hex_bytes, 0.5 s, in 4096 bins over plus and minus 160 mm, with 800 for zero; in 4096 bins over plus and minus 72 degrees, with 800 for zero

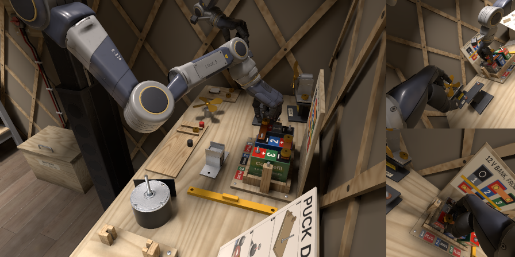R 205 441 662, -1 100 1, 94 1 -35, 9, tips 15 30 124, 16 64 125, 7 44 64, -10 41 56, -22 41 51. L 166 313 980, 36 85 -37, -59 52 61, 31, tips 15 -15 125, 15 -78 125, 6 -43 74, -10 -41 66, -22 -39 59. Base. Camera 574, -3 57 82, 100 5 0

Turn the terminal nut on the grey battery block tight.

8088028047FA808E93FFF80C80580880080080080180D7F88058177F78008008007FC802801800800800AF0800800800800800800800800800800800800800800800800800800
